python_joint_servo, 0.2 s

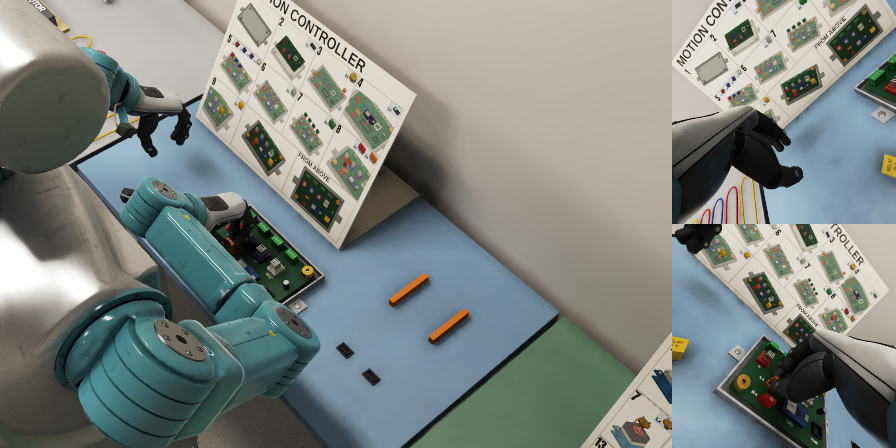R joints 43 -8 -87 89 -5 -98 87, 364 119 843, 9 -1 -100, 100 -2 9, 1, tips 16 38 124, 22 54 125, 4 54 125. L joints 42 78 -69 127 29 -55 68, 390 336 881, -6 2 -100, -100 -3 6, 36, tips 15 -21 124, 21 -72 125, 5 -73 125. Torso joints 350. Base. Camera -57 -611 1917, 42 47 -78, 76 -66 1
right.servo_j([0.751, -0.135, -1.527, 1.556, -0.089, -1.709, 1.524])
right.gripper.move(0.001)
right.move_thumb(0.016, 0.038, 0.124)
right.move_index(0.022, 0.054, 0.125)
right.move_middle(0.004, 0.054, 0.125)
left.servo_j([0.738, 1.363, -1.212, 2.209, 0.502, -0.964, 1.182])
left.gripper.move(0.036)
left.move_thumb(0.015, -0.021, 0.124)
left.move_index(0.021, -0.072, 0.125)
left.move_middle(0.005, -0.073, 0.125)
torso.move(0.350)
base.move(0.000, 0.000, 0.000)

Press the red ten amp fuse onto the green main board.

right.servo_j([0.749, -0.136, -1.528, 1.550, -0.090, -1.703, 1.525])
right.gripper.move(0.000)
right.move_thumb(0.017, 0.051, 0.119)
right.move_index(0.021, 0.045, 0.122)
right.move_middle(0.004, 0.049, 0.123)
left.move_middle(0.004, -0.073, 0.125)
